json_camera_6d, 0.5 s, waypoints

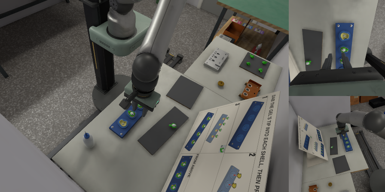R -17 54 669, -10 58 81, -85 -47 23, 31. Base. Camera 636, 10 -58 -81
{"arm": {"position": [-0.017, 0.054, 0.669], "rotation": [-0.518, 0.662, -0.542, -0.849, -0.473, 0.234], "gripper": 0.031}, "base": [0.000, 0.000, 0.000]}

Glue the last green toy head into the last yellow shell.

{"arm": {"position": [0.110, 0.089, 0.666], "rotation": [-0.069, 0.810, -0.582, -0.993, -0.114, -0.041], "gripper": 0.042}, "base": [0.000, 0.000, 0.000]}
